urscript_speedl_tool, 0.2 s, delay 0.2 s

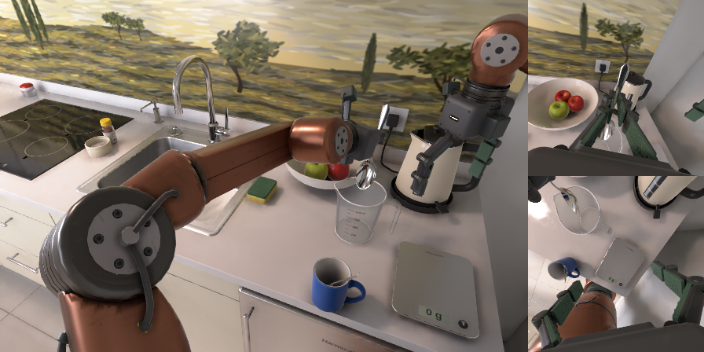R 362 400 514, 0 100 0, 93 0 37, 138. L 252 365 649, 61 36 71, 76 0 -65, 8. Camera 665, -1 59 81, 100 1 0

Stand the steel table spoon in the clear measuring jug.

speedl(in_tool([0.000, 0.000, 0.000, 0.00, 0.00, 0.00]), a=5) # right
rq_move(0) # right
speedl(in_tool([-0.186, 0.001, 0.053, 0.00, 0.00, 0.00]), a=5) # left
rq_move(255) # left
